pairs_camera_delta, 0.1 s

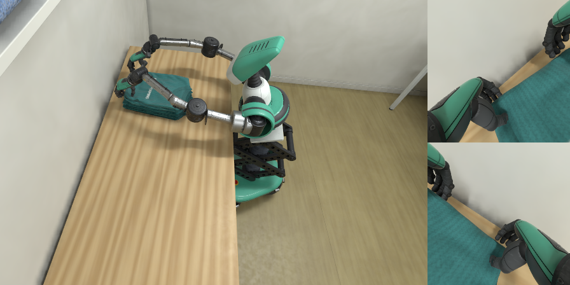R -455 -421 1585, -13 67 73, -99 -9 -10, 36, tips 15 21 124, 21 73 125, 4 73 125, -13 73 121, -28 75 109. L -475 -270 1465, -10 53 84, 97 23 -3, 37, tips 15 -21 124, 21 -73 126, 4 -73 125, -12 -74 121, -28 -76 109. Base. Camera 1134, 11 -61 -79

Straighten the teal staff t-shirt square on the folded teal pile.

R: position x=-2 y=+0 z=+0 rotation rx=+0.0 ry=-1.1 rz=+0.9 grip=+8 thumb thumb_x=+0 thumb_y=-5 thumb_z=+0 index index_x=+0 index_y=+4 index_z=+0 middle middle_x=+0 middle_y=+3 middle_z=+0 ring ring_x=+0 ring_y=+4 ring_z=+0 little little_x=+0 little_y=+3 little_z=+0 | L: position x=-3 y=-1 z=-1 rotation rx=+0.0 ry=-1.1 rz=+0.9 grip=+8 thumb thumb_x=+0 thumb_y=+5 thumb_z=+0 index index_x=+0 index_y=-3 index_z=+0 middle middle_x=+0 middle_y=-4 middle_z=+0 ring ring_x=+0 ring_y=-3 ring_z=+0 little little_x=+0 little_y=-4 little_z=+0 | base forward=+0 left=+0 turn_left=+0.0
